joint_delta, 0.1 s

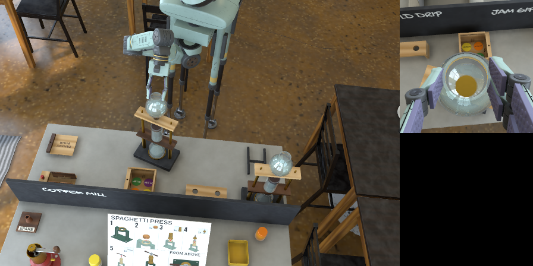R joints 48 115 -45 88 -86 105 38, 744 22 480, 57 10 -81, 18 -98 0, 49. Torso joints 618. Base. Camera 1743 442 1730, -57 -12 -81, -32 95 8

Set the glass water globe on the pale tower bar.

R507472497540490494516489 B500500500
